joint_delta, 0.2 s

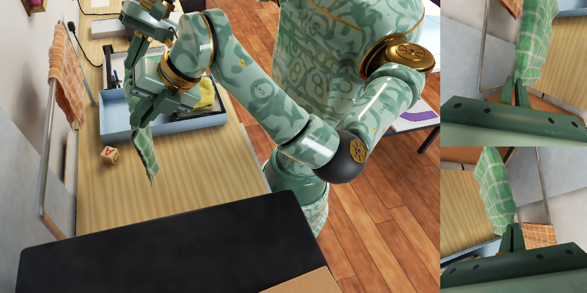R joints 98 14 -64 86 98 -114 17, 577 -18 368, 60 18 -78, 80 -13 58, 2. L joints 91 30 -53 86 104 -113 -19, 607 159 369, 55 -24 -80, -79 15 -59, 8. Torso joints 413. Base. Camera 649 605 795, -27 -58 -76, -91 41 1

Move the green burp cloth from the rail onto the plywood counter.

R539509476505527512508498 L536511475504523507508497 T478 B500500500
